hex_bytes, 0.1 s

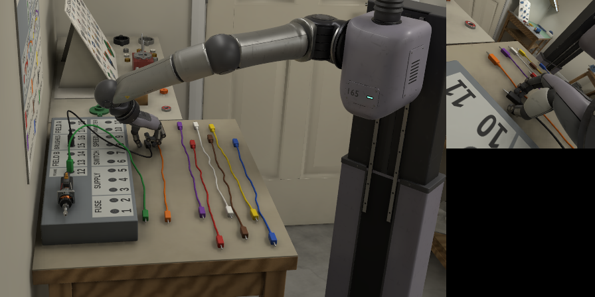R -158 807 1734, -3 97 25, 95 -5 32, 23, tips 13 21 104, 20 57 105, 6 57 105, -8 34 55. Base. Camera 1700, 2 42 91, 100 -5 0

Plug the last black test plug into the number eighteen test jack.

800800800800800800D11800800800800800800800800800800800800800800800
